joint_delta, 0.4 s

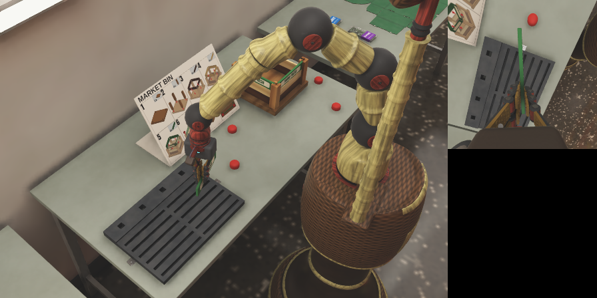R joints -30 10 36 96 1 38 108, 478 267 988, -1 1 -100, -98 -21 0, 7. Torso joints 290. Base. Camera -118 1140 2306, 34 -57 -75, -86 -50 0

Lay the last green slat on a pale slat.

R612449507554495499296493
